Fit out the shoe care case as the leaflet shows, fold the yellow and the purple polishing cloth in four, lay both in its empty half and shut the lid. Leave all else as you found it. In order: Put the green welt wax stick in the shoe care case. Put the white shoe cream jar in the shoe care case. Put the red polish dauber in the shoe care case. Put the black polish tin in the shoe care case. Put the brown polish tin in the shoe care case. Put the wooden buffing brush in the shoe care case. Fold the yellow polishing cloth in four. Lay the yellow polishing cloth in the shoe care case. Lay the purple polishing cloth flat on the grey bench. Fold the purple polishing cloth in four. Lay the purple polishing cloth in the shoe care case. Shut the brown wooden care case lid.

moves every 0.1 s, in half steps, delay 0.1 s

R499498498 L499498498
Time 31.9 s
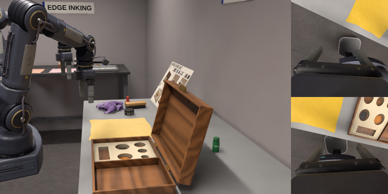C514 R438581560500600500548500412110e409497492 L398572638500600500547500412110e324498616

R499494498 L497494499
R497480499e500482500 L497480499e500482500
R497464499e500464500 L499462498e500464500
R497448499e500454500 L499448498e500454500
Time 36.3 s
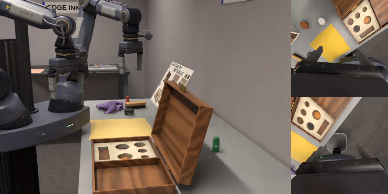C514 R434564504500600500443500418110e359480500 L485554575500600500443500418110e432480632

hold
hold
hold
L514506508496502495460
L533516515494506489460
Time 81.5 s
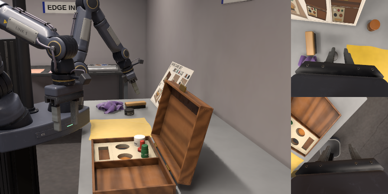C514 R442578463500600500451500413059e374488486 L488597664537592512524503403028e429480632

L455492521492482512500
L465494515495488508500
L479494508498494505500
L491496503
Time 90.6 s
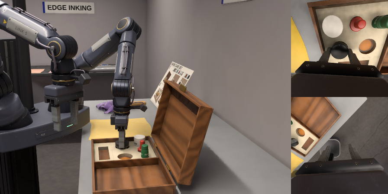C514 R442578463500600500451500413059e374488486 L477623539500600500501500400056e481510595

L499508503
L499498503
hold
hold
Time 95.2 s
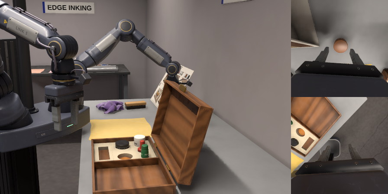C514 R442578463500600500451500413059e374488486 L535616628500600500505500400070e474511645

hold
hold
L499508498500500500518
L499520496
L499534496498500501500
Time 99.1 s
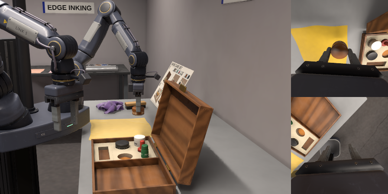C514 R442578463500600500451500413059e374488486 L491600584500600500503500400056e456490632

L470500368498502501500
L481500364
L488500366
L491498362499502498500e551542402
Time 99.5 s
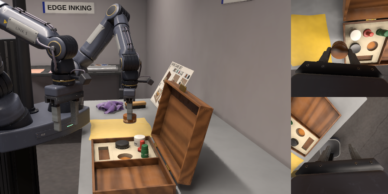C514 R442578463500600500451500413059e374488486 L484601557500600500502500400056e468495618

L491500362e543546397
L492504369e530546397
L491512378
L494536410
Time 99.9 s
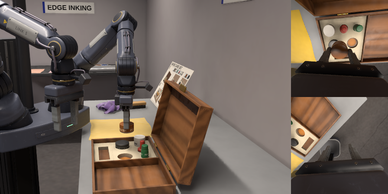C514 R442578463500600500451500413059e374488486 L482601529500600501501501400056e476504597

L498560449
L500560483
L499544496498502501500
L498522501
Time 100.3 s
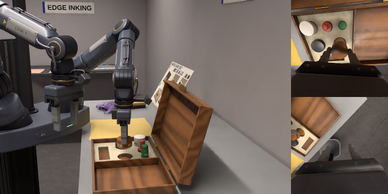C514 R442578463500600500451500413059e374488486 L481611516500600501501501400056e479512583

L499510503
hold
hold
hold
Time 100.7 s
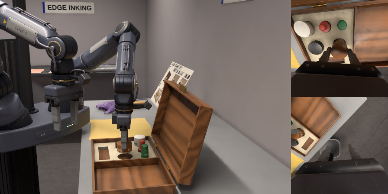C514 R442578463500600500451500413059e374488486 L481614515500600500500500400056e480514582

hold
L499498503
L500500504
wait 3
L499500503
L501504502
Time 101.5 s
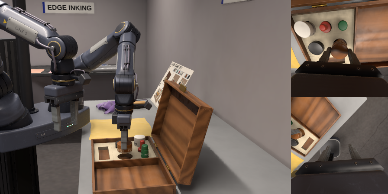C514 R442578463500600500451500413059e374488486 L481615516500600500500500400056e480514582

L501510502
L501512502
L500510500
L500508500
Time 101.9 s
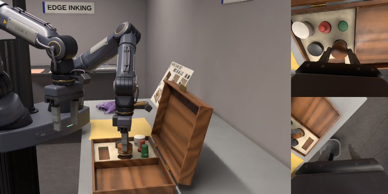C514 R442578463500600500451500413059e374488486 L482617516500600500500500400056e480515582

L500510500499500498500
L501510502e507512495
L498510501
L499510503
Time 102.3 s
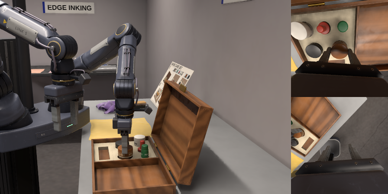C514 R442578463500600500451500413059e374488486 L482619516501600500500500400056e481516581

L499510503
L499510503
L499512503
L501512502
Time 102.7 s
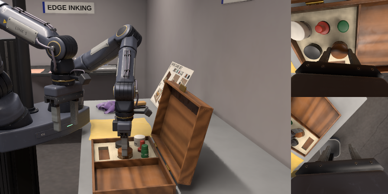C514 R442578463500600500451500413059e374488486 L482622516501600500500500400056e481518580

L499510503
L499510503
L499510503
L498508501
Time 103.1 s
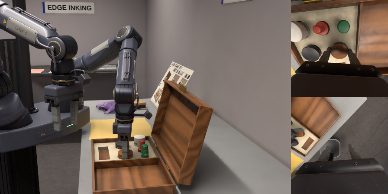C514 R442578463500600500451500413059e374488486 L482624516501600500500500400056e482519580

L499498503
hold
hold
hold
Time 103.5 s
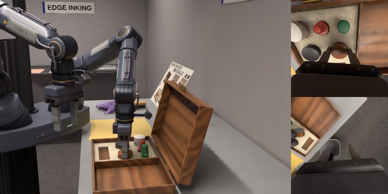C514 R442578463500600500451500413059e374488486 L482624516500600500500500400056e482519580

hold
hold
L498498501500500500513
hold
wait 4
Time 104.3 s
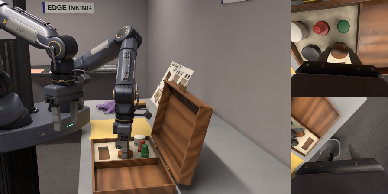C514 R442578463500600500451500413059e374488486 L482624516500600500500500400069e482519579

L499488503
L499470503
L499444503
L498418501
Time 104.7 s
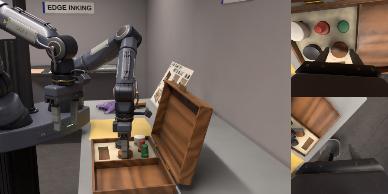C514 R442578463500600500451500413059e374488486 L482621516500600500500500400069e481517580

L499404513
L498402535502498499500e482450554
L499426573502496499500
L500462609501494502500
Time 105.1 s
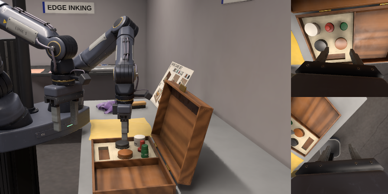C514 R442578463500600500451500413059e374488486 L482603519501600500500500400069e477507588

L499488635501492502500
L497496642500492500500
L497498642500492500500
L497498642501492502500e447464597
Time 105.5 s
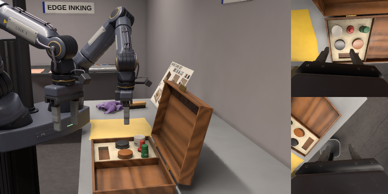C514 R442578463500600500451500413059e374487486 L482598544501600500505500400069e471497609

L499498641503492501500e437468590
L499498641503492501500
L499498639500494500500
L500498643500492500500
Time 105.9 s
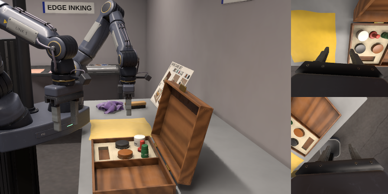C514 R442578463500600500451500413059e374488486 L482598572500600500511500401069e457489627

L500498643500492500500
L501498640503492501500
L502498642503494501500
L503498640500494500500
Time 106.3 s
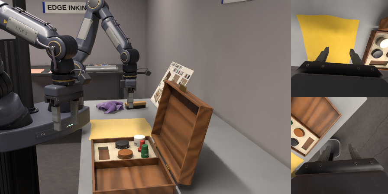C514 R442578463500600500451500413059e374488486 L483598602500600500516500401069e439483634

L502498642500494500500
L501500640502494499500
L501500640502494499500
L503500640502492499500
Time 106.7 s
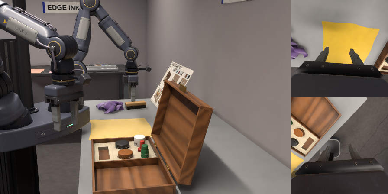C514 R442578463500600500451500413059e374488486 L483598631500600500521500402069e432481634

L501500640501492502500
L500500643501492502500
L501500640502492499500
L501500640502492499500
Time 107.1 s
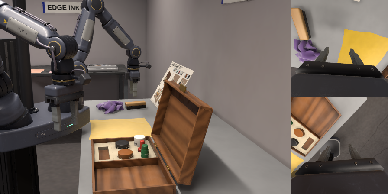C514 R442578463500600500451500413059e374488486 L484598659499600500527500404069e436483637

L499500639502492499500
L499502641502492499500e532538556
L499516624502492499500
L498540603500494500500
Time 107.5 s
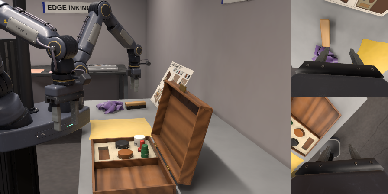C514 R442578463500600500451500413059e374488486 L485598688500600500532500405069e443489645

L498552569500496500500
L500548534
L499532509
L497516499
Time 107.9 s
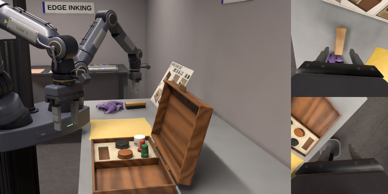C514 R442578463500600500451500413059e374488486 L485607704499600500536500407069e449498656

hold
L499500498
hold
hold
hold
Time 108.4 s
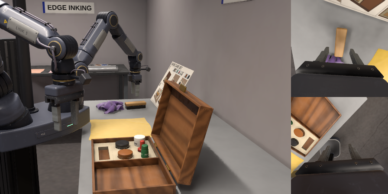C514 R442578463500600500451500413059e374488486 L485610704500600500536500407069e449499657

hold
hold
L495498498
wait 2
L497498499
hold
L497500499
L500514500500502500500
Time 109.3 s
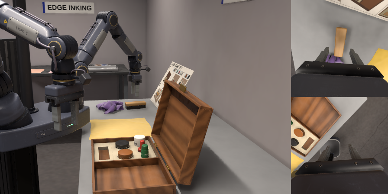C514 R442578463500600500451500413059e374488486 L485610704500600500536500407069e449499657

L501534502
L503552501499504498500
L501560502
L500552500
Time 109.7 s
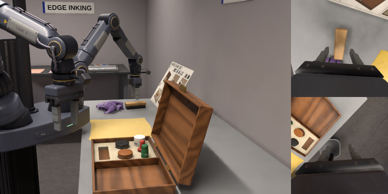C514 R442578463500600500451500413059e374488486 L485616704500600500534500406069e451502659

L498538501
L497520499
L496508500
hold
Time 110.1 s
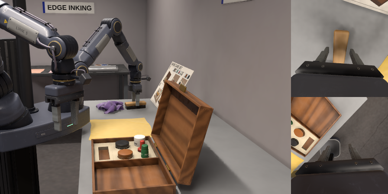C514 R442578463500600500451500413059e374488486 L486625704500600500533500406069e454507663

hold
hold
L498498501500500500460
L498498501500500500460
L497498499500500500460
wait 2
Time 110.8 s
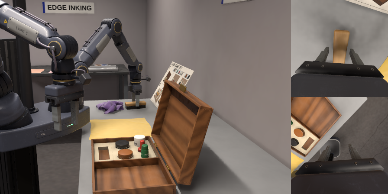C514 R442578463500600500451500413059e374488486 L485625704500600500534500406066e454508663

L498498501500500500460
L498498501500500500460
L497498499500500500490
L497488499500500500490
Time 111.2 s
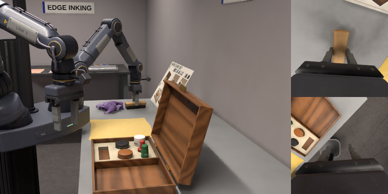C514 R442578463500600500451500413059e374488486 L485625704500600500534500406041e454508663

L497470499500500500490
L498444501
L497420499
L497404493500502500500
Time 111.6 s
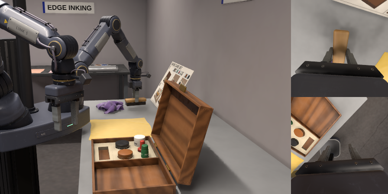C514 R442578463500600500451500413059e374488486 L486618704500600500534500406041e453504661

L498398484500506500500
L500414455500512500500
L504446413500522500500
L506474380500532500500
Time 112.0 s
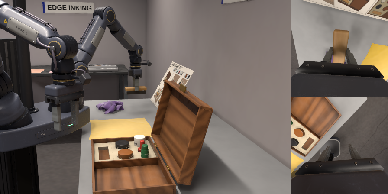C514 R442578463500600500451500413059e374488486 L486600697500600500528500404041e447494652

L509490369500536500500
L507498365498536501500
L505498364498536501500
L502498363500536500500
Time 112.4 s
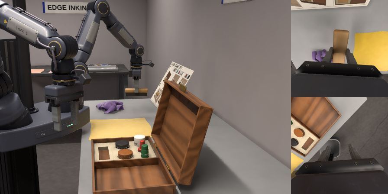C514 R442578463500600500451500413059e374488486 L488598670500600500503500400041e440486641

L501498365499536498500
L496498365498536501500
L493498366498536501500
L490498365500534500500
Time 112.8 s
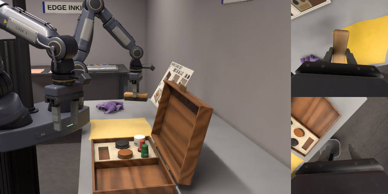C514 R442578463500600500451500413059e374488486 L488598646500600501480501402041e435482636

L487500362500534500500
L484500365498534501500
L480500367498534501500
L477498365498534501500
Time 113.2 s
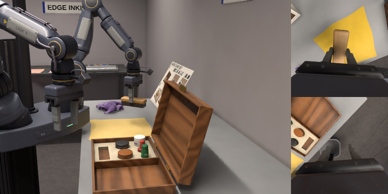C514 R442578463500600500451500413059e374488486 L485598614500600501454501411041e435482634

L475498364498534501500e553518499
L474500369497534499500e566524494
L472502367498536501500
L469500366498536501500
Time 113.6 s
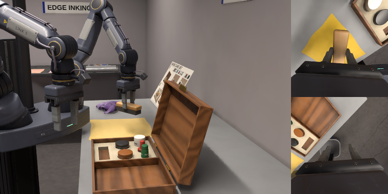C514 R442578463500600500451500413059e374488486 L480598587501600500434501425041e445485634

L467500367500536500500
L463502367499538498500
L459504368498538501500
L458504370498538501500
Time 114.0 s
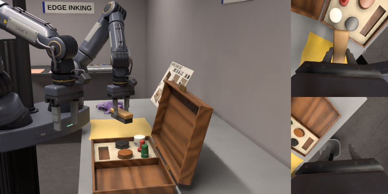C514 R442578463500600500451500413059e374488486 L473599559500600501416501445041e462491623

L459504372498538501500e555544401
L456506371499540498500e545548391
L458512377500538500500
L465528402498530501500
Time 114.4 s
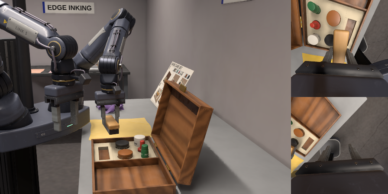C514 R442578463500600500451500413059e374488486 L465600533501600501405501470041e474500602

L478554436498520501500
L490562474497508499500
L497552493
L498532501
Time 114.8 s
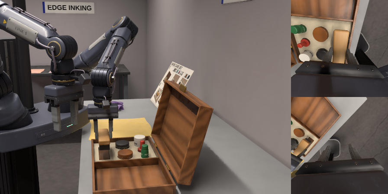C514 R442578463500600500451500413059e374488486 L461609521500600500402500482041e477509585

L500516504500500500500
hold
L501500502
hold
hold
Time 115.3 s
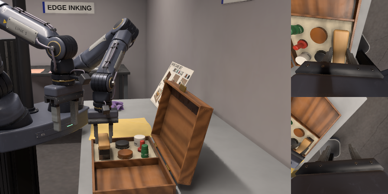C514 R442578463500600500451500413059e374488486 L461614521500600500402500482041e478511583

hold
hold
L499498503
L500498504
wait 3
L499500503497500499500
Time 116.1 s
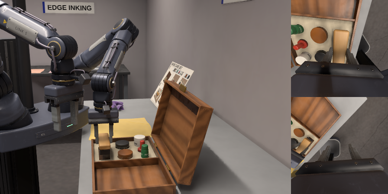C514 R442578463500600500451500413059e374488486 L461614521500600500402500482041e478511583

L498504507496500500500
L497506510493500498500
L497506510493500498500
L496506508493500498500
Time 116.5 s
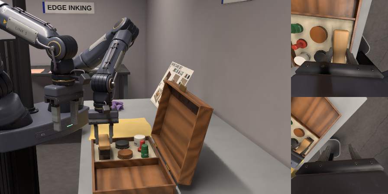C514 R442578463500600500451500413059e374488486 L461615522501600496402500482041e478510585

L496508508493500498500
L498508507
L498508507496500500500
L498508505e508508504
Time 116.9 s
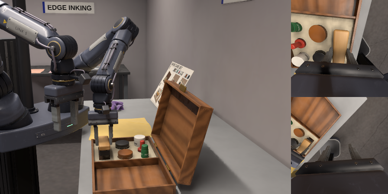C514 R442578463500600500451500413059e374488486 L461617523502600493402500482041e478510586

L497508503
L499510503
L499508503
L498506505502500499500
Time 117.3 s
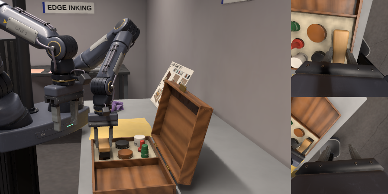C514 R442578463500600500451500413059e374488486 L461619524502600492402500482041e479511586

L498506505504500500500
L499506503510500503500
L499508503511500502500
L499510503509500501500
